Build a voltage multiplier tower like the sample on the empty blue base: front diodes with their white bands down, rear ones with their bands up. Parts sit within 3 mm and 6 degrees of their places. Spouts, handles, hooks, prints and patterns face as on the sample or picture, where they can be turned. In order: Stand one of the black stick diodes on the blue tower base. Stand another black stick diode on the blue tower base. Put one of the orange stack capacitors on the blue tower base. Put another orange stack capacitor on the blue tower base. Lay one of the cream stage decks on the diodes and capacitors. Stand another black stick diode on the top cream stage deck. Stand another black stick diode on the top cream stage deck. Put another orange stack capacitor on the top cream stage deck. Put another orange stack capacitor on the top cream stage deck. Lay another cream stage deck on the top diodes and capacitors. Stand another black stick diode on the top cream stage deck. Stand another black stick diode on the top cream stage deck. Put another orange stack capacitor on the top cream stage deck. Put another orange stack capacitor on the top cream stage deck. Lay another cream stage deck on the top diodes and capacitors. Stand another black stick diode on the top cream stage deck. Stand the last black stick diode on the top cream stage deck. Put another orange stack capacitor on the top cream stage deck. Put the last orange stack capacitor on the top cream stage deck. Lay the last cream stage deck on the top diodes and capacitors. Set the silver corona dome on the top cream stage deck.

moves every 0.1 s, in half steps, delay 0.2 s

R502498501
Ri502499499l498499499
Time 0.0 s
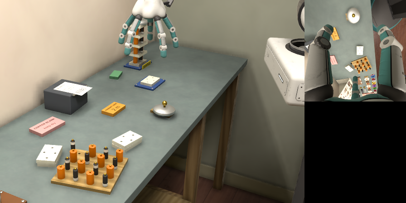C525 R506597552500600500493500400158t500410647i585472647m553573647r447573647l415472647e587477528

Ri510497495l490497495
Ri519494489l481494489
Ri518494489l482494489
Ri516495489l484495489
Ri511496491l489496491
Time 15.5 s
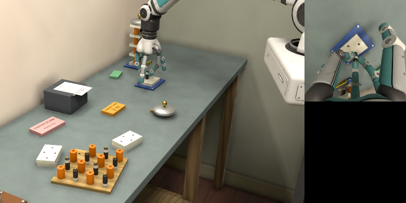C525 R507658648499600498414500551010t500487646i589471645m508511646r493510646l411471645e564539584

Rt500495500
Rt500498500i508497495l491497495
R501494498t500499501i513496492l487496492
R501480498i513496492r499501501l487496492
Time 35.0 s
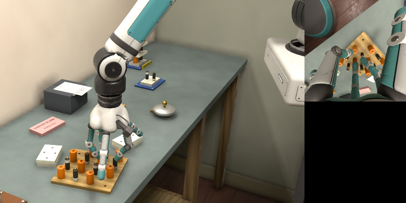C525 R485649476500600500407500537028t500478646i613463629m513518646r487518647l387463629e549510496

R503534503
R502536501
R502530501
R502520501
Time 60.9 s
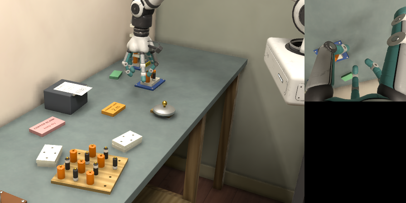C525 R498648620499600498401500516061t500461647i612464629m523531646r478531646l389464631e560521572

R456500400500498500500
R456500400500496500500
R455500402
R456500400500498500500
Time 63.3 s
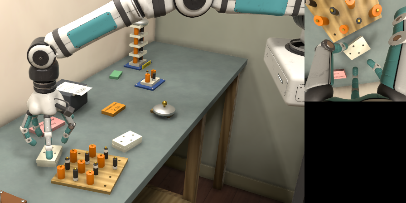C525 R439653498500600500400500506070t500457647i612464629m525535647r475535646l389464631e533549509

hold
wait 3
R503498503
R503498505
hold
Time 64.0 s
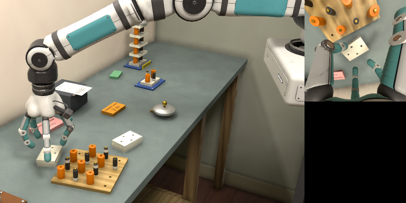C525 R439653497500600500400500506070t500457647i612464629m525535647r475535646l389464631e533552508

hold
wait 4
R504508501500498500500
R504520498
R504534498
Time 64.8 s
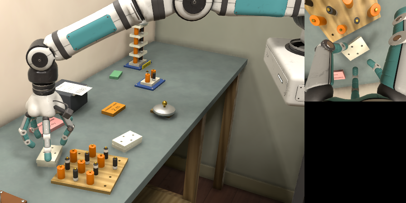C525 R439653497500600500400500506070t500457647i612464629m525535647r475535646l389464631e533551508

R504538501
R503532503
R503520503
R504510501
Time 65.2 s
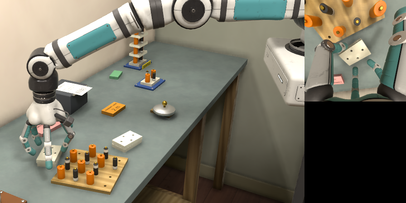C525 R439660497500600500400500506070t500457647i612464629m525535647r475535646l389464631e532557508

hold
hold
R503496503t500502500m499499500r501499500
Rt500505500m497496500r503496500
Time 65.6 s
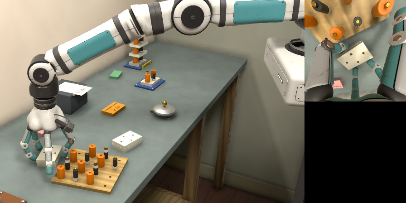C525 R439663497500600500400500506070t500457647i612464629m525535647r475535646l389464631e532560508

Rt500505500
Rt500505500m497496500r503496500
Rt500505500m497496500r503496500
Rt500504500m497496500r503496500
Rt500504499m498497499r502497499l499500499
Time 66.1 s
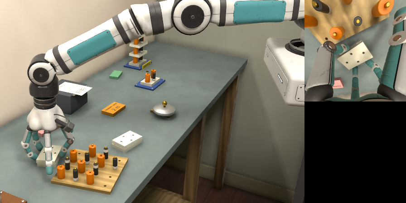C525 R439663497500600500400500506060t500462647i612464629m523531647r478531646l389464631e532560508

Rt500513495i497501503m494491496r506491496l501500501
R503496503t500519491i494502505m491487493r509486493l504501504
R503480503t500517493i494502505m492489495r508488495l506502505
R503460505i494502505m493488495r508488495l507502506
R512442523500502500500t500517493i494502505r508487495l506502505
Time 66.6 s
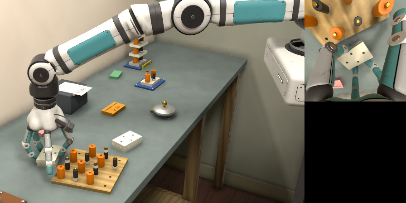C525 R439663497500600500400500506053t500466646i610464632m520529646r480529646l391464633e532560508

R524436546500506500500i494502504l505502504
R535444574500508500500i494502504
R545460593498508499500i493502504r507487495
R549476601498506499500i493502504
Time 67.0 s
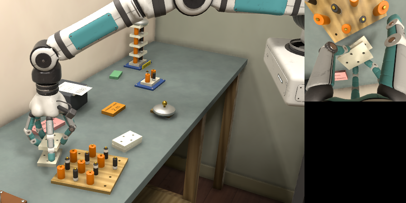C525 R441653502500600500400500508053t500466646i603467637m520529646r480529646l398467639e533545510

R550486602501506498500i493502504
R550494602501508498500
R549496604500508500500i495502503
R549496604500508500500
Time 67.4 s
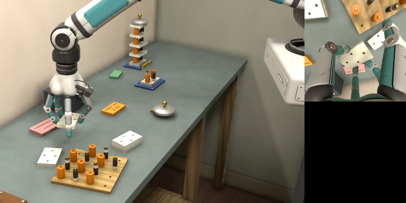C525 R451647522500600500401500513053t500466646i595469642m520529646r480528646l400467640e537529521

R549496604500506500500
R549498604501506498500
R550498602501508498500
R549498601500508500500i499500500m494487496r506487495
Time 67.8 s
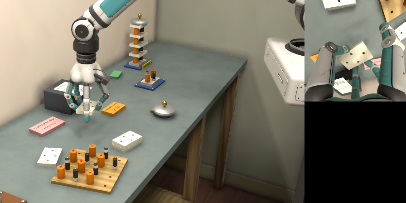C525 R461647545500600499402500518053t500466646i590471645m520529646r480528646l400467640e541521532

R547496602500508500500
R549496604501508498500
R550498602501506498500
R549496601502506501500t500516494m494488495
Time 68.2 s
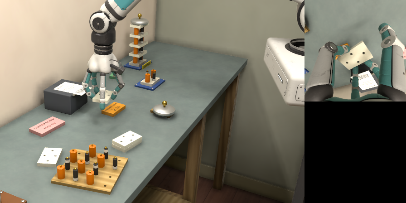C525 R472647567500600499403500524053t500466646i589471645m520529646r480528646l400467640e546518543

R549496601502508501500
R549496601500508500500
R549498601500508500500t500515494m495488496r505488496
R549498601501508498500m496489496
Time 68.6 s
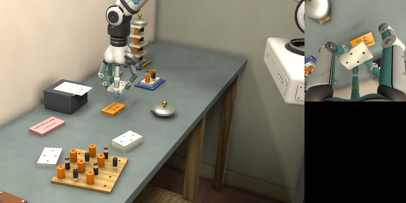C525 R482646589500600500404500529053t500465646i589471645m520528646r480528646l400467640e551516554

R549498601501506498500
R549498601500506500500
R549498601500508500500
R549498601503508500500
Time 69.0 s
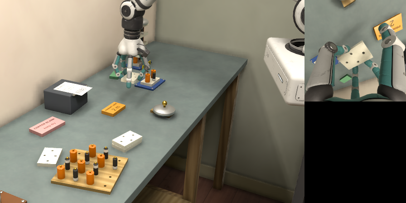C525 R493646611500600500406501534053t500465646i589471645m520528646r480528646l400467640e556519565

R548500598503508500500
R543500591500506500500
R540502580500506500500
R527506554
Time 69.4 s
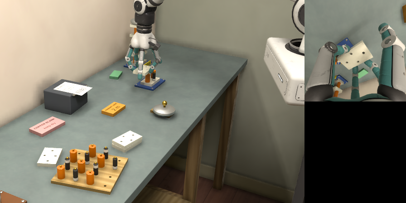C525 R503647634500600500408500540053t500465646i589471645m520528646r480528646l400467640e562524576

R515508528
R506506508
hold
hold
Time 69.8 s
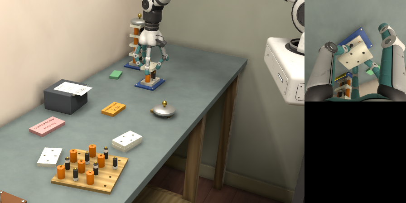C525 R510649646500600499409501542053t500465646i589471645m520528646r480528646l400467640e566530582

hold
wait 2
R501496496
Rt500514494m497489496r504488496
R501496496
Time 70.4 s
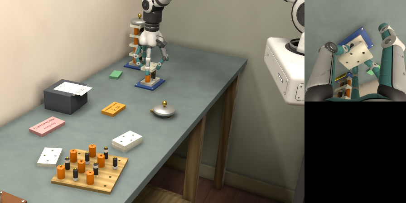C525 R510649647500600500409500542053t500465646i589471645m520528646r480528646l400467640e565530582

hold
Rt500516494m496489496
Rt500523490i502499499m492484494r508483493
Rt500530485m488479490r512478489
Rt500530484i501500500m488478489r512477488
Rt500530484
Ri499500501
hold
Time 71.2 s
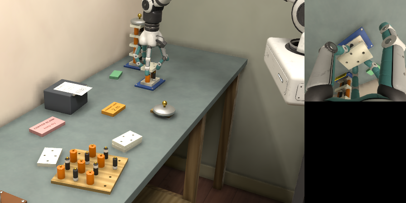C525 R510649646500600500409500542052t500466646i590471645m519528646r480527646l400467640e565530582

hold
R503504497
R504508498
R503510500
R501508498
R503508497m490477489
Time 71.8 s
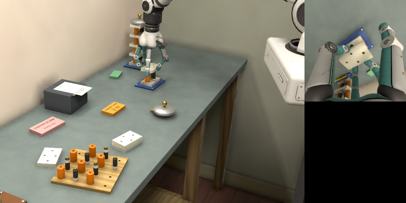C525 R510650646500600500409500542052t500466646i589471645m519528646r480527646l400467640e565530582

R503506497
R501506498
R501504498
R503506497
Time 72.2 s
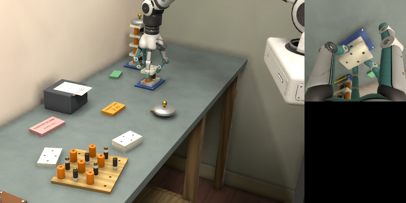C525 R510652646500600500409500542052t500466646i589471645m520527646r481527646l400467640e565532583

R503508497r510477489
R503506497
R504508495
hold
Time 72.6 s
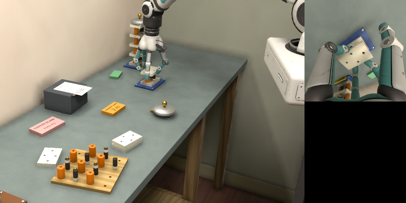C525 R510653646500600500409500542052t500466646i589471645m520527646r481527646l400467640e565533583

hold
R503502497
R501498498t500523490m491483493r509483493
Rt500508497m497494498r503493498
Rt500499500m501500500r499500500
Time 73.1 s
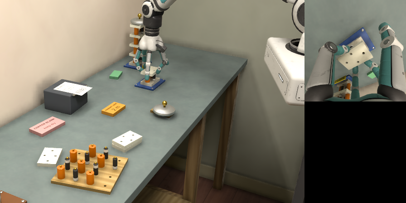C525 R510653646500600500409500542052t500466646i589471645m520527646r481527646l400467640e565533583

hold
Rm500501500r500501500
Rt500500499m500501500r500501500
Rt500498500m502502500r498502500
Rt500494500i508498496m505505500r495506500l496499497
Rt500493500i513496492m505505500l492497494
Rt500496500i517495489
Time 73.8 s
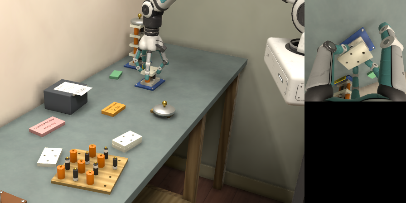C525 R510653646500600500409500542057t500462646i589471645m521530646r480530646l400467640e565533583

R501494498
R501480498i511497492l494498495
R501466496i507498494l495498495
R500460479l496499496
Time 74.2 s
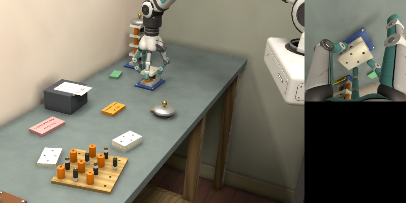C525 R510653646500600500409500542070t500456646i606466635m525535646r475535646l393465634e565533583

R494464458m499499500r500499500
R487472429500498500500t500504500i501499499m497496500r502496500
R483482405500496500500t500507500m495494500r504493500
R481490392t500510500m494492500r506492500
